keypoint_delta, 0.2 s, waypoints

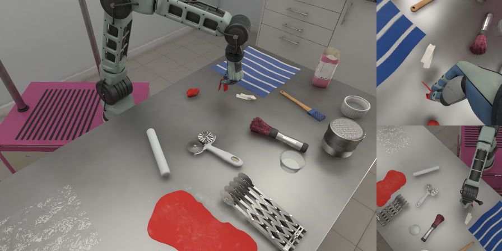R 154 609 871, -39 80 46, 52 60 -60, 0, tips 13 29 105, 18 40 105, 3 40 106, -11 38 102, -23 40 92. Camera 697, 0 71 71, 100 0 0

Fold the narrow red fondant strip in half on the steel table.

Rt501509498i499496499m501497499l500500500
